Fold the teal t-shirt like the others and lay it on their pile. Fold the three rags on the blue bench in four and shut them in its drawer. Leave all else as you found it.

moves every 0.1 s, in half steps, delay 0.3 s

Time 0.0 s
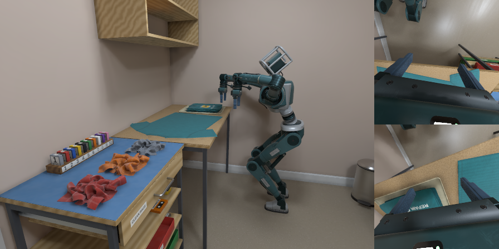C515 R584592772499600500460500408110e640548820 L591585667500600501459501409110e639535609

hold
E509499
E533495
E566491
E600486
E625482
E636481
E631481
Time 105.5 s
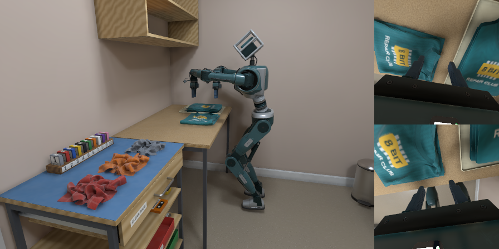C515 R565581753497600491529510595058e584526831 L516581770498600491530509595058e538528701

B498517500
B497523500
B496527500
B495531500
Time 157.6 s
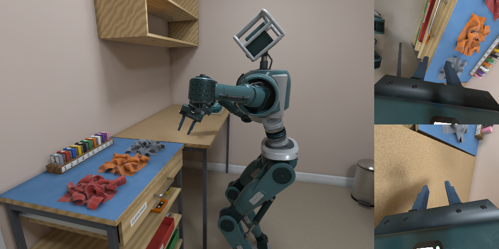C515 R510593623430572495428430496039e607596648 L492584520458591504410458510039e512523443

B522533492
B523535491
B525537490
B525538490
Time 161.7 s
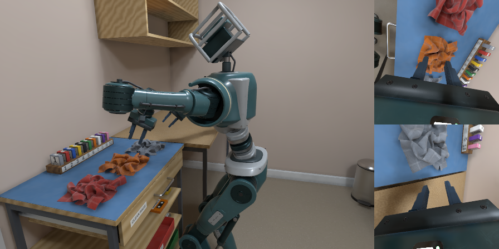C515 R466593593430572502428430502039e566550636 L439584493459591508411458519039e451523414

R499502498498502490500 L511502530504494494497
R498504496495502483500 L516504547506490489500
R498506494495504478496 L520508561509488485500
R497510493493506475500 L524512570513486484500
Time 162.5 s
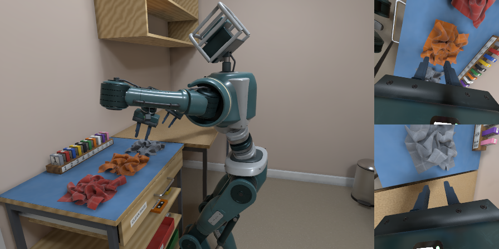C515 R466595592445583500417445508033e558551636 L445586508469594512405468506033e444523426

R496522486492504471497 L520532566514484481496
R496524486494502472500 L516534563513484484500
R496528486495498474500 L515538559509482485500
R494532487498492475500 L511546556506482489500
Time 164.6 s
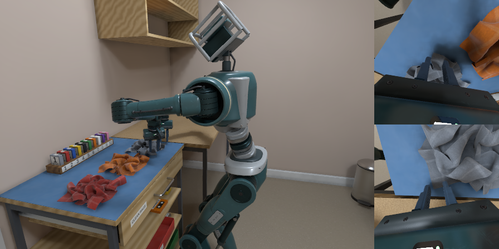C515 R462619585497600492400497503030e529558626 L453619546491597520405497468029e439544463

L500500500
hold
R499502498 L500502500
R499504498 L500504500
R500506500 L500506500
R501506502 L500506500
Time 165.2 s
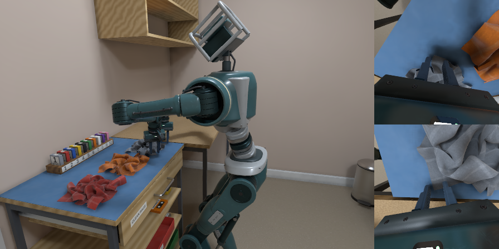C515 R463621585497600491400498504030e530559626 L453621546490597520405497468029e439546464

R500506500 L500506500
R500506500 L498506501
R500508500 L498506501
L500506500
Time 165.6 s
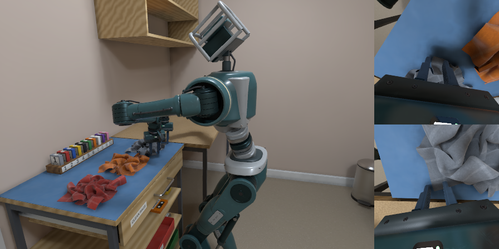C515 R463622585497600491400498504030e530560626 L453622546490597520405497468029e439547464

L500506500
L500508500
R502506499 L500508500
R500506500499500498494 L500508500500500500494
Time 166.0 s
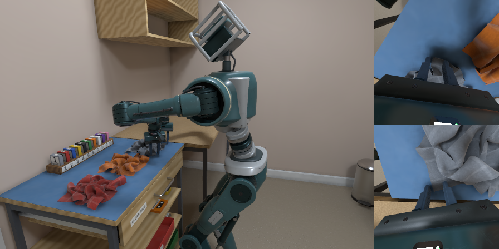C515 R463622585497600492400497504030e530560626 L453623546490597520405497468029e440547464

L497508499
R498506501499500498489 L497506499501500497490
R500506500 L499506498501500497500
R500506500499500498494 L500506500499500498495
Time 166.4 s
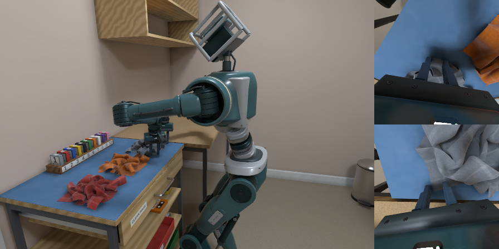C515 R462622585497600492400497504026e530560626 L452624546489597520405497467025e440548464

R498506501 L499506498
R497506499500500500495 L497506499500500500494
R496506500 L495506498
R494506501500500500496 L496506500499500498497
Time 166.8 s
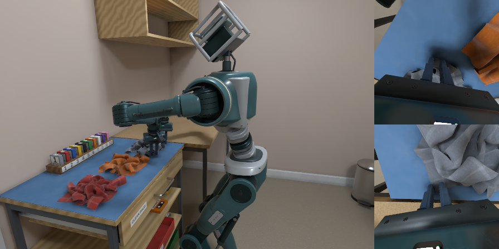C515 R462622585497600492400497504015e529560626 L452624545490597521405497467016e440548464

R494506501 L495506498499500498500
R494506501 L498506501501500497495
R491506499 L497506499
R491504499 L497506499500500500500
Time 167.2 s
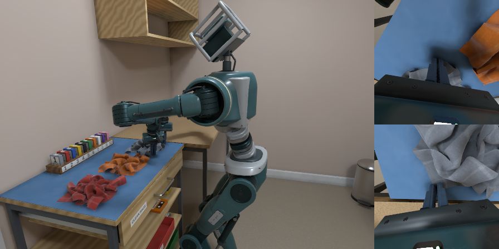C515 R461622585497600492400497504007e529560625 L451624545490597520406497467003e440548463

hold
hold
hold
hold
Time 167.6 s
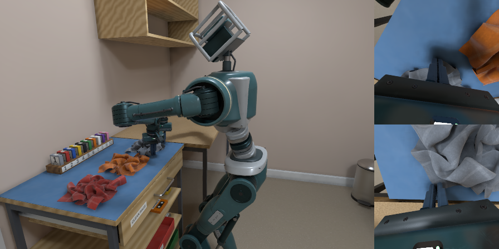C515 R461622585497600492400497504006e528560625 L451624545490597521406497467002e439548463

hold
R498506501
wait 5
R499496503 L497496499
R502484504 L499484498
R502476506500500500495 L502474499
R506474504 L504468498
R506476504 L504470498
R504478505 L504474498
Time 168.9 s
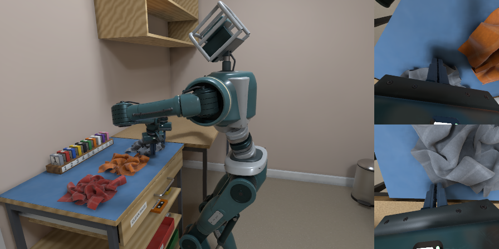C515 R460621586497600492400497504005e528560625 L451622545490597521406497467002e439547462

R502486504
hold
hold
R492500497504500498515 L501494491
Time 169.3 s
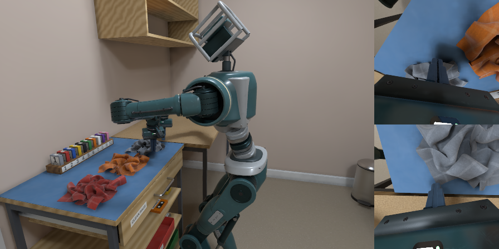C515 R462616587497600492400497504000e529557627 L451616544490597521406497467002e439544462

R484502494509500496530 L502486484
R479502492511500495500 L500482480
R481502491512500497500 L500486480
R489502494 L501490487
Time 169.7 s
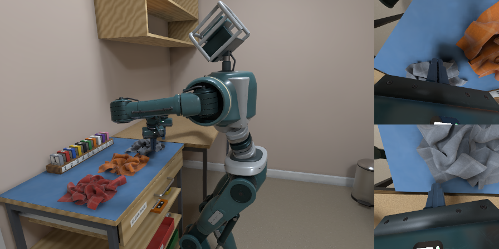C515 R461615587497600493400498504000e529557626 L452615544490597521406497467002e439543461

hold
R500500500
hold
hold
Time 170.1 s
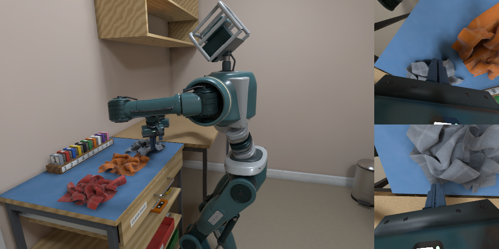C515 R458616585500600500400500504005e523557623 L452612540490597521406497467002e438542457

hold
R501512502499492498500
R499522503501482497497
R499528503501478497500
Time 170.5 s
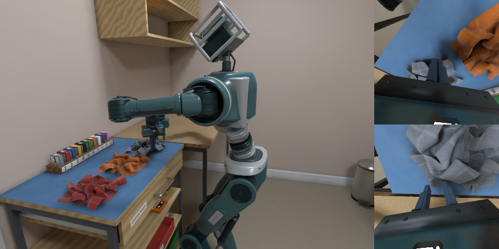C515 R458616585499600500400499504030e523557623 L452612540490597521406497467002e438542457

R499526503500480500500
R501516502500488500500
R500506500
hold
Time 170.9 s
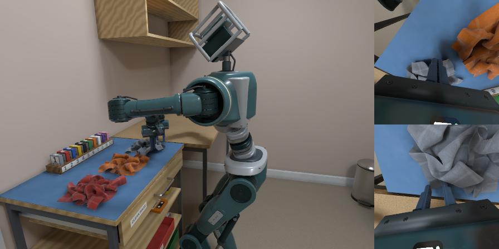C515 R457619585501600500400501494027e522558622 L452612540490597521406497467002e438542457

R500500500
hold
R500504500
R500506500
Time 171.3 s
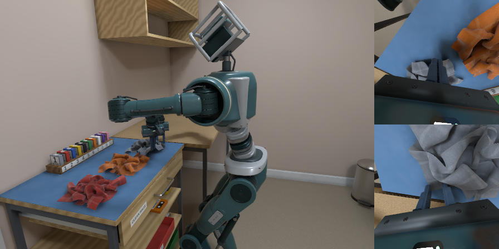C515 R457621585501600500401501488027e522559622 L452612540490597521406497467002e438542457

R500508500
R500508500
R500508500
hold
hold
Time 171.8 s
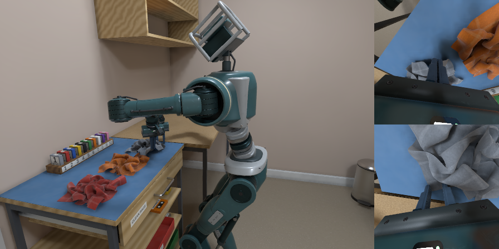C515 R457622585501600500401501488027e522559622 L452612540490597521406497467002e438542457

hold
hold
R500508500500500500496
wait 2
R504506500
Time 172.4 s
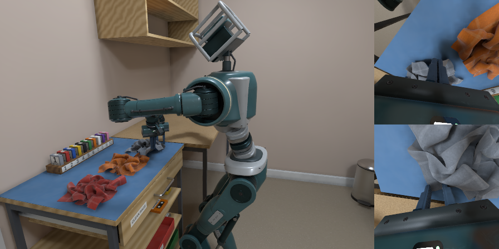C515 R457622585500600500401500488027e522559622 L452612540490597521406497467002e438542457

R504506500499500498495
hold
R504508500501500497495
hold
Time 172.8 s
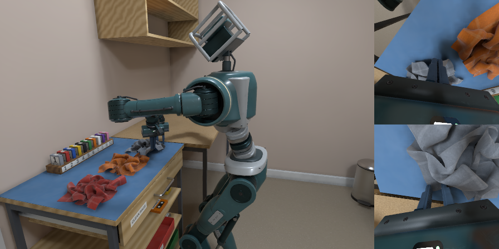C515 R457622585499600500401499488019e522559622 L452612540490597521406497467002e438542457

R504508500499500498495
hold
R504508500499500498497
hold
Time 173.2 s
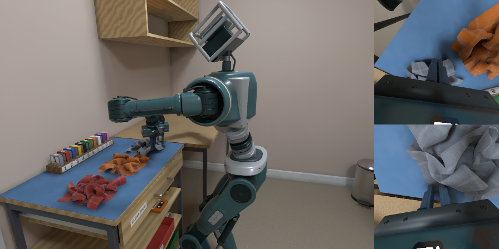C515 R457622585500600501401500488014e522559622 L452612540490597521406497467002e438542457

R503506501501500497495
R503508501
hold
hold
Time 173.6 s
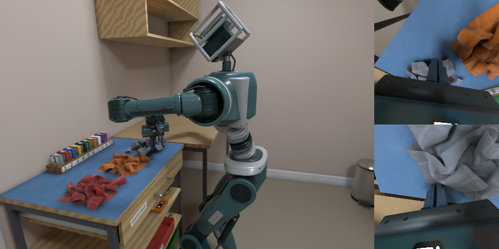C515 R457622585500600500401500488000e522559622 L452612540490597521406497467002e438542457

R503506501
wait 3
R503502501499500498512
R503498501499500498524
R500498500500500500500
R500498500501500502526
R500500500499500503500
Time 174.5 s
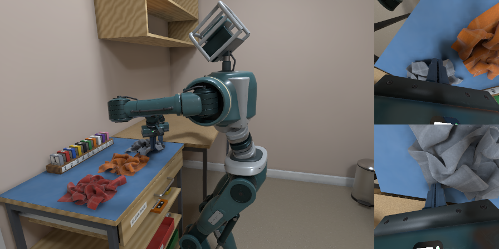C515 R457622585501600500401501488005e522559622 L452612540490597521406497467002e438542457

R500500500499500503520
R500500500
hold
hold
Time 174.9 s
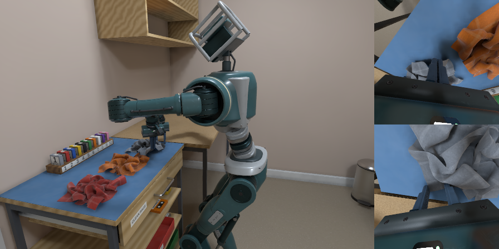C515 R457622585499600500401499488040e523559622 L452612540490597521406497467002e438542457

R500502500
R500506500
R500508500
R500510500
hold
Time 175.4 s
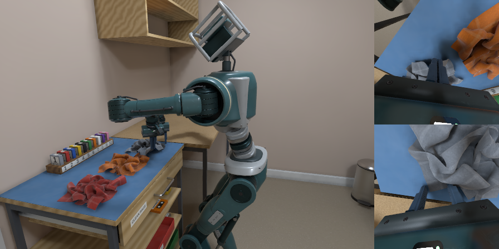C515 R457622585499600500401499488048e523559623 L452612540490597521406497467002e438542457

hold
hold
hold
hold
hold
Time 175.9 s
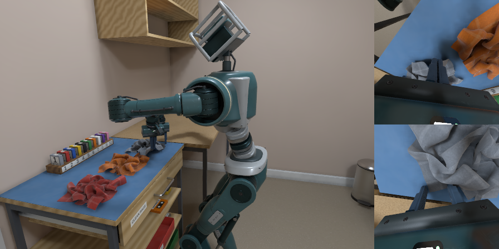C515 R457623585498600500401498488048e523559623 L452612540490597521406497467002e438542457

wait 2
R500510500500500500500
R500508500499500503500
R502508499499500503500
hold
R500508500
R500510500
hold
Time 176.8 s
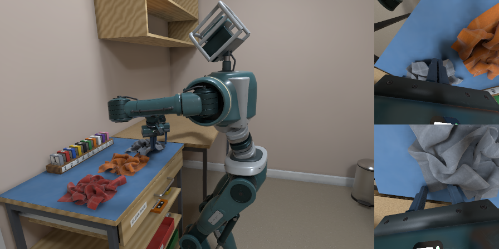C515 R457623585496600499401496488048e524559623 L452612540490597521406497467002e438542457

hold
R500508500500500500495
R497508499
R496508500500500500492
R496508500
R496508500500500500494
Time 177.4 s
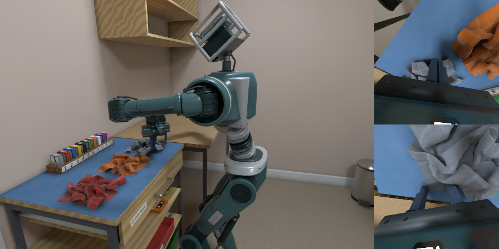C515 R457623585496600499401496488044e524559623 L452612540490597521406497467002e438542457

R496508500
R497508499499500498495
R496508500
R497508499501500497495
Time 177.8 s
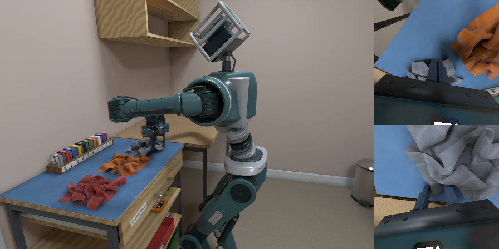C515 R456623585496600499401496488033e523560623 L452612540490597521406497467002e438542457

R496508500
R498508501500500500495
R497508499
R498508501499500498496
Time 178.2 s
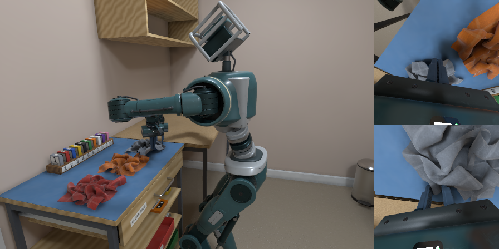C515 R455623585496600499401496488024e522560622 L452612540490597521406497467002e438542457

R497508499
R498508501501500497495
R496510500
R497508499501500497496
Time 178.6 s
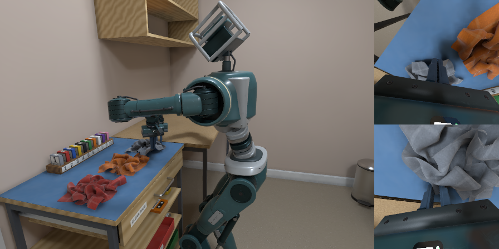C515 R454623585496600499401495488015e522560622 L452612540490597521406497467002e438542457

R496508500
R496508500500498500495
R494508501
R494508501500500500495
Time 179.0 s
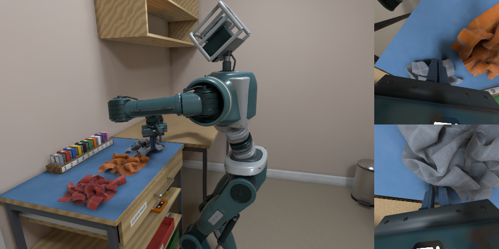C515 R454623585496600499401496488011e521560621 L452612540490597521406497467002e438542457

R494508501500500500495
R496508500500500500495
hold
hold
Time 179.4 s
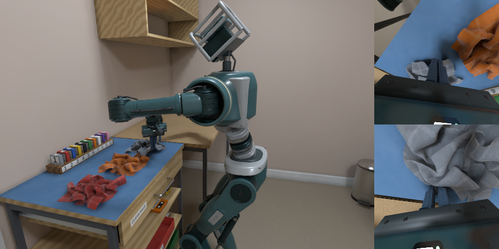C515 R453623585497600500401497488009e520560621 L452612540490597521406497467002e438542457

hold
R498498501499502503500 L498492501500504500500
R501486502499506503500 L498482501497508499500
R506468504500508500500 L498470501496512500500
R511452506501510497500 L501460502495516498500
R512444508501512497500 L500452500493520499500
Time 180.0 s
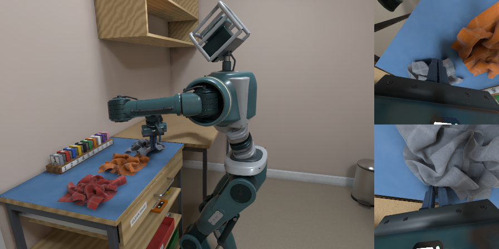C515 R453622585497600499401497488009e520559621 L452611540490597521405497468002e438541457

R510440509499514498500 L500450500493524499500
R513438510498514496500 L500448500493524499500
R513436510500512496500 L500448500493522499500
R513438510501512497500 L498448501493520499500e502468510
